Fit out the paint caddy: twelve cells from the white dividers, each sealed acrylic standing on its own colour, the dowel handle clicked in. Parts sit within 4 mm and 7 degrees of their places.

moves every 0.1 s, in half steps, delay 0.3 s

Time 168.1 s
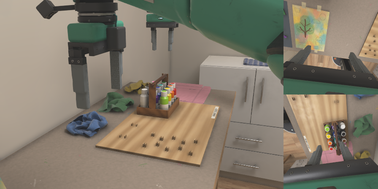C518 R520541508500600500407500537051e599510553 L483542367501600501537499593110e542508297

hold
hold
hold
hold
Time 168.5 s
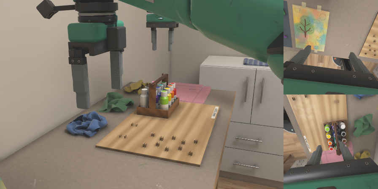C518 R520541508500600500407500537051e599510553 L483541367501600501537499593110e542508297

hold
hold
hold
hold
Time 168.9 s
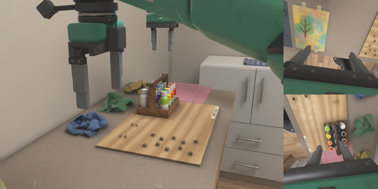C518 R520541508500600500407500537051e599510553 L483541367501600501537499593110e542508297

done
